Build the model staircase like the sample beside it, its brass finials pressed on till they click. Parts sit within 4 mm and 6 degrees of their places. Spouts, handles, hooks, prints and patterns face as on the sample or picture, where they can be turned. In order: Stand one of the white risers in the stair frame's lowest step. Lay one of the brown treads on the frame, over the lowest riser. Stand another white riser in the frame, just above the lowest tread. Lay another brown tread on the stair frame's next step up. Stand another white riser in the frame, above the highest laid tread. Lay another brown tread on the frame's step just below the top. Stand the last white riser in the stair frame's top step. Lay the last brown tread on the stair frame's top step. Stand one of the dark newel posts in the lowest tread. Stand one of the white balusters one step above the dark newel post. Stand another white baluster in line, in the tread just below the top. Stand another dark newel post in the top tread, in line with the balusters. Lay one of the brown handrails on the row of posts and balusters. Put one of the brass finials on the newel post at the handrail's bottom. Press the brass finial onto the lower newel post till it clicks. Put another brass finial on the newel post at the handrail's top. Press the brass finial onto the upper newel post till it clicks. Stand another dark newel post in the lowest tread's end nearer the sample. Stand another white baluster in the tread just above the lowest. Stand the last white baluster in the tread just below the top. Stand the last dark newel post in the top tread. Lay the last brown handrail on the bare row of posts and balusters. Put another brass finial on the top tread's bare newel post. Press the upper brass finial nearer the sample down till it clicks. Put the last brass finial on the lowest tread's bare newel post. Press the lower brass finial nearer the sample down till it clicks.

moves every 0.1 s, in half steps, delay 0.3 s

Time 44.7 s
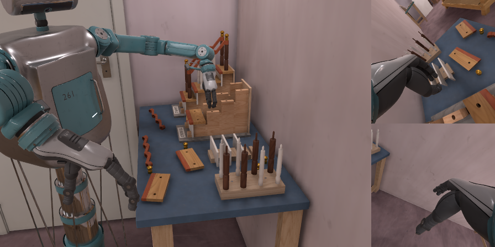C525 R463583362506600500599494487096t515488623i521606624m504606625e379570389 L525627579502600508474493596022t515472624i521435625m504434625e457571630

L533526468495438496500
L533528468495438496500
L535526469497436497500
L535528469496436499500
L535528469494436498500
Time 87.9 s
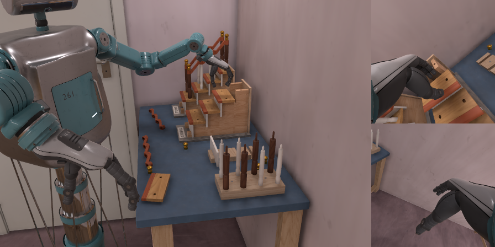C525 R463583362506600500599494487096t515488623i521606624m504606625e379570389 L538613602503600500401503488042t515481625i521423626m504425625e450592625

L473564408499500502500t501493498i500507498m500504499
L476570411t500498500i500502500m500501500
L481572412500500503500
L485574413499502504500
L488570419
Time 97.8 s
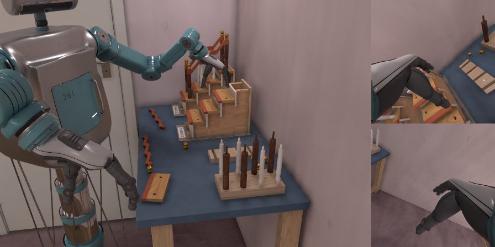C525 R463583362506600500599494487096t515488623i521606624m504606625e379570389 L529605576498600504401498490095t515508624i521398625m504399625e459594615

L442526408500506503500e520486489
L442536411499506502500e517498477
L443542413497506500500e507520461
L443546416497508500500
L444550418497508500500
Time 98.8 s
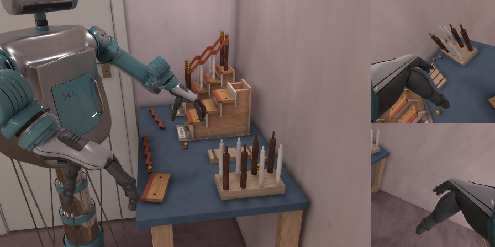C525 R463583362506600500599494487096t515488623i521606624m504606625e379570389 L498623530497600503400497502095t515508624i521398626m504398625e463604595

L437564432497508497500
L436564434497508495500
L436566437498506496500
L442570442497506497500
L449572448
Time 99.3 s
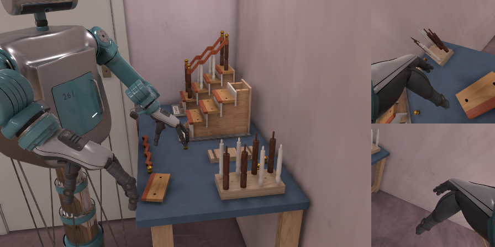C525 R463583362506600500599494487096t515488623i521606624m504606625e379570389 L482640511501600501400501509095t515508624i521398626m504398625e455614583

L465570464498502499500
L479562479
L491546492
L497528497
L502512501
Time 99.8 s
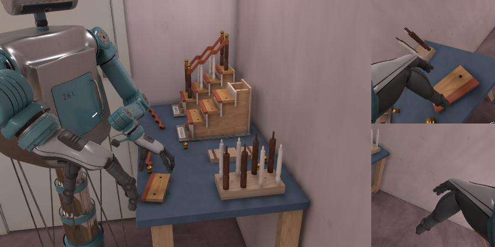C525 R463583362506600500599494487096t515488623i521606624m504606625e379570389 L469658498504600500401504513095t515508624i521398626m504398625e445622574

hold
hold
L500500500
hold
hold
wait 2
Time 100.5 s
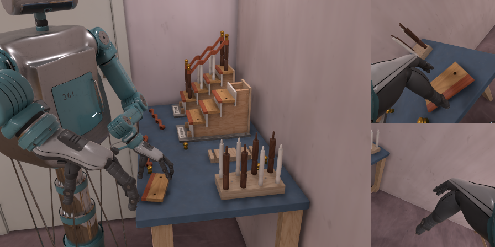C525 R463583362506600500599494487096t515488623i521606624m504606625e379570389 L468663497503600499401504513095t515508624i521398626m504398625e443623574

L501500498
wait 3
L500508500
L502520501
L502534501500502500500e499500504
L502542501t500497500m500503500e499500504
L500538500t500494500i500503500m500505500
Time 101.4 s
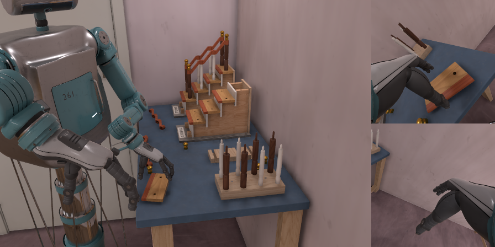C525 R463583362506600500599494487096t515488623i521606624m504606625e379570389 L468665497503600499401504513095t515508624i521398626m504398625e443623574

L500528500
L500514500t500495500i500504500m500505500
Lt500495500i500503500m500505500
Lt500495500i500504500m500505500
L500500500t500495500i500503500m500505500
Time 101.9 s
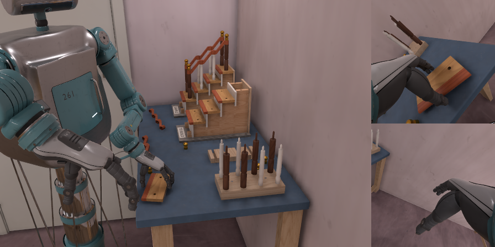C525 R463583362506600500599494487096t515488623i521606624m504606625e379570389 L469673497503600499401504514085t515502624i521401626m504403625e442623575

Lt500498500i500503500m500501500
Lt500500501i500503500
Li500503500
Lt500498500i500498500
Lt500488500i500503500m500503500
Lt501479500i500509501m500506500
Lt501474498i500516500m500509499
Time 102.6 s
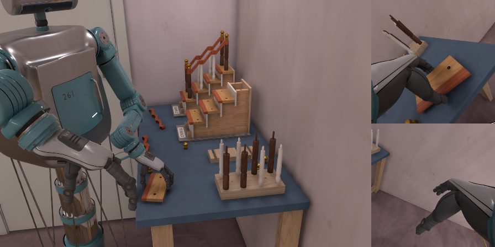C525 R463583362506600500599494487096t515488623i521606624m504606625e379570389 L469673497503600499401504514077t515500625i521408626m504407625e442623575

L500492500
L502480501m500510499
L506460502
L509442508
L523428520e529486515
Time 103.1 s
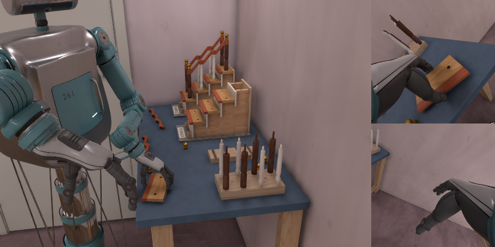C525 R463583362506600500599494487096t515488623i521606624m504606625e379570389 L469673497503600499401503514073t515496625i521408626m504407625e442623575

L539420534500498503500e539478526
L555422547499498504500e540474537
L562428556499498504500e539470547
L566436562499496504500e538468551
L571440564499494504500
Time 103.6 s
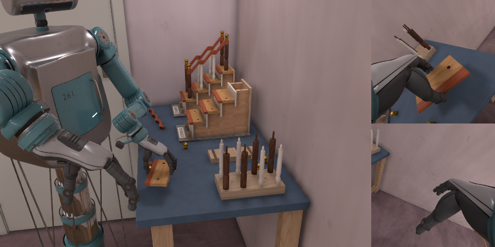C525 R463583362506600500599494487096t515488623i521606624m504606625e379570389 L473657501503600499401503513073t515496625i521408626m504408625e447620578

L572446567499494504500
L572448567499492502500
L570448569499492502500
L572450570500490500500
L570450571500490497500e518456550
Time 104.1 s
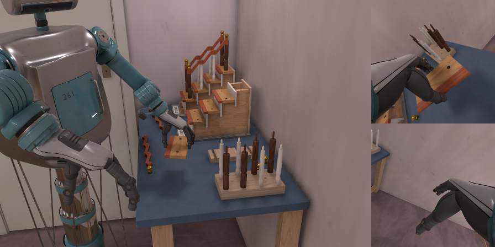C525 R463583362506600500599494487096t515488623i521606624m504606625e379570389 L491640517499600498400499510073t515496625i521408626m504408625e456612591

L568452574500490497500
L565454577500492497500
L563456580501492496500
L559460585502492494500
L556464588502494491500
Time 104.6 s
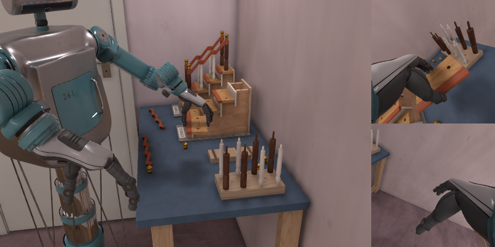C525 R463583362506600500599494487096t515488623i521606624m504606625e379569389 L510627536499600497400499501073t515496625i521408626m504408625e461601604

L554470591502494491500
L552474593504494490500
L551478594504494490500
L552480595502494489500e478454550
L552484595502494489500
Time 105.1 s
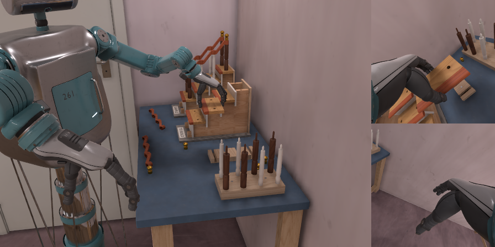C525 R463583362506600500599494487096t515488623i521606624m504606625e379570389 L526617559505600498400505495073t515496624i521408626m504408625e459591618

L552484595503496487500
L552484595503496487500
L552486595504496490500
L554488594502498491500
L554488591501498493500
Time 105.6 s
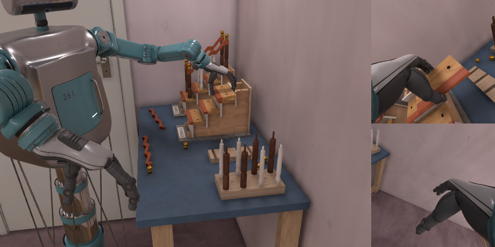C525 R463583362506600500599494487096t515488623i521606624m504606625e379570389 L540612584515599501402515491073t515496624i521408626m504408625e454580630

L547490583
L541494569
L529500549501500498500
L519504533
L510510516
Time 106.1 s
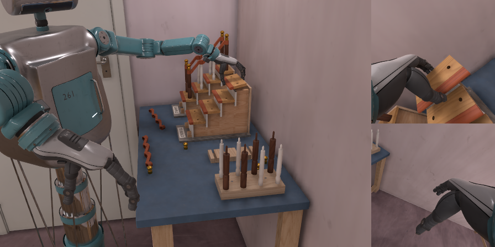C525 R463583362506600500599494487096t515488623i521606624m504606625e379570389 L554609609521598502403521489073t515496624i521408626m504408625e452575632

L503514505
L500512500
hold
hold
hold
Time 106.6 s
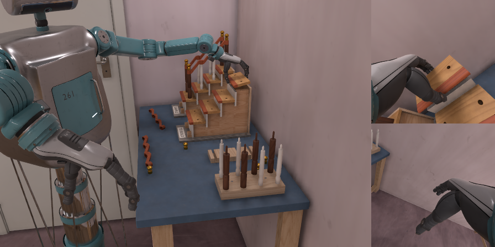C525 R463583362506600500599494487096t515488623i521606624m504606625e379570389 L559611617522598503403522489073t515496624i521408626m504408625e454576631

hold
L498504499500502500500
L496508499500504500500
L496512499
L498516499
L500516500
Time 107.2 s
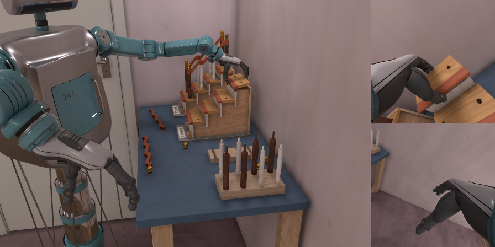C525 R463583362506600500599494487096t515488623i521606624m504606625e379570389 L558612617522598503403522490073t515496624i521408626m504408625e454576631

L500514500
hold
hold
hold
hold
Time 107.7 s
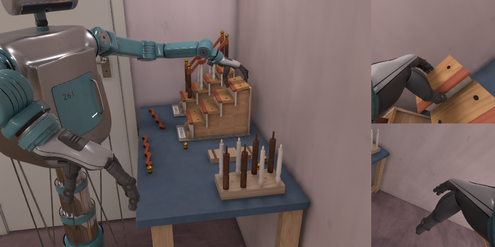C525 R463583362506600500599494487096t515488623i521606624m504606625e379570389 L558616617522598502403522491073t515496624i521408626m504408625e453577631

hold
L500500500t500480499i499513501m501509500
Lt500486501i500505502m501506501
Lt500499502i501499502m501498501
Lt500512500i502490499m501491500
Lt501511499m502487499
Lt500514497i502491498
Li501495499
Li501497499m500498500
hold
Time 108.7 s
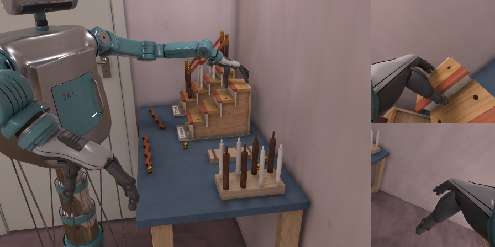C525 R463583362506600500599494487096t515488623i521606624m504606625e379570389 L558616617522598502403522490090t515505625i523400626m506400626e453578631

hold
Li500497499
L500496500
L497488500
L495480496t500490501i500505500m500506500
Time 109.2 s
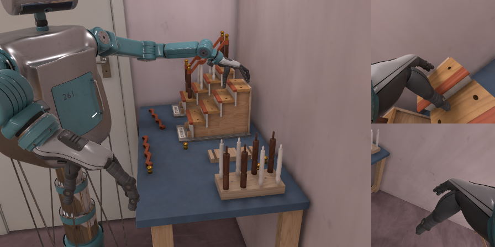C525 R463583362506600500599494487096t515488623i521606624m504606625e379570389 L558616617522598502403522490096t515512623i524398626m506393625e453578631

L494478492t500484502i500512501m500511500
L491482477t500485501i500511500m500512500
L488484458t500488500m500512500
L484486436500502500500t500489500i500506499m500512500
L481486415500504503500t500488500i500511500m500512500
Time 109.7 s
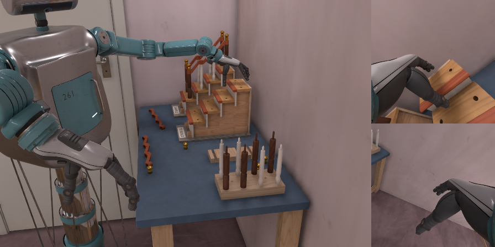C525 R463583362506600500599494487096t515488623i521606624m504606625e379570389 L557612616522598502403522490089t515504624i523401627m506399625e453576632

L479488402500508503500t500487500i500513500m500512500
L478488394503512503500t500489500i500512500m500512500
L479490392505518504500t500491500i500512500m500512500
L482490389503522505500t500500499i500502500m500501500
L486492390502522507500t501491498i500505499m500504499
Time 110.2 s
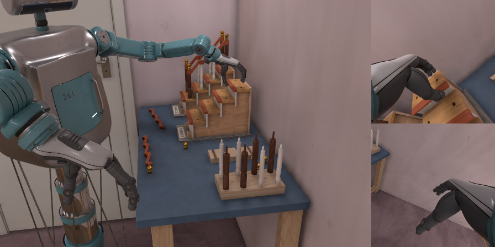C525 R463583362506600500599494487096t515488623i521606624m504606625e379570389 L553609598521598502402521493053t515486625i523417625m506417625e455579629

L492492390502522507500t500498500i500504500m500503500
L498498390503524505500t500495499m500505499
L503508389503524505500t499502501i500500501m500501501
L503518389502522507500t500498500i500501500m500501500e537510429
L496522391502522507500t501491499i500505499m500505499
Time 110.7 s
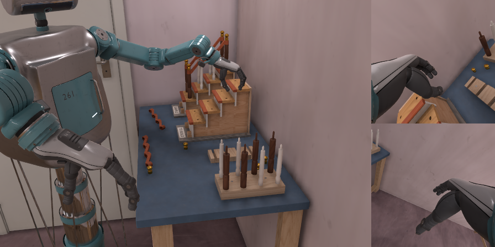C525 R463583362506600500599494487096t515488623i521606624m504606625e379570389 L548606569517599502402516512033t516475623i523428625m506427625e464585617

L489524393502522507500t500501501i500501500m500501500
L481524394501522508500
L477522395501520508500t499506501
L474520396501520508500
L471520396499520507500
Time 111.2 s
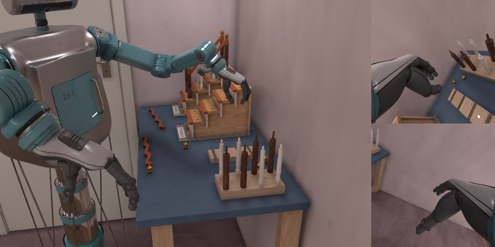C525 R463583362506600500599494487096t515488623i521606624m504606625e379569389 L547611540511599502406510532023t516470624i523432625m506432624e473588598

L470518394499520507500
L468520396499518507500
L468520396499514507500
L469520404499510504500
L473518416
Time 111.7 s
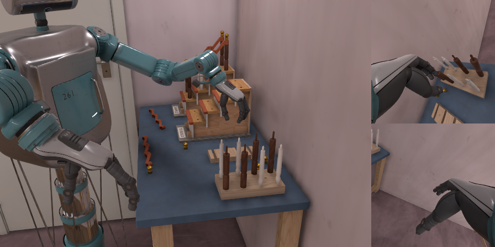C525 R463583362506600500599494487096t515488623i521606624m504606625e379569389 L540616512504600501413503549031t515476625i524430626m506430625e477590580

L478518434
L484516454
L491516474
L496516489
L498514499
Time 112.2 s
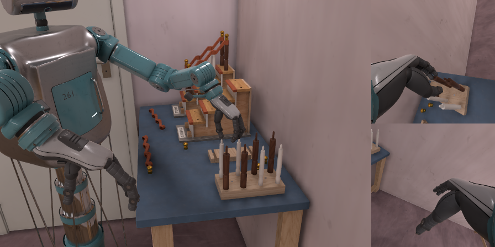C525 R463583362506600500599494487096t515488623i521606624m504606625e379569389 L533621488500600500417500556031t515476625i524430626m506430625e476591562

L500508500
hold
hold
hold
hold
